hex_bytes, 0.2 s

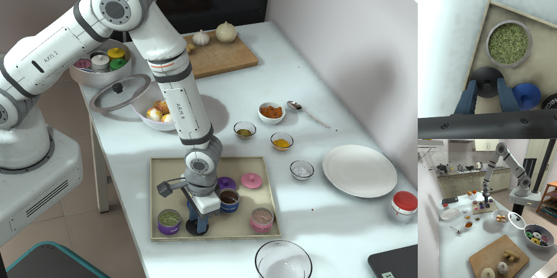R 45 1058 869, 0 100 0, -47 0 88, 30. Base. Camera 1086, 5 67 74, 100 -7 0

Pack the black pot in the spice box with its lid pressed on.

7FE7FE808800800800FEF800800800
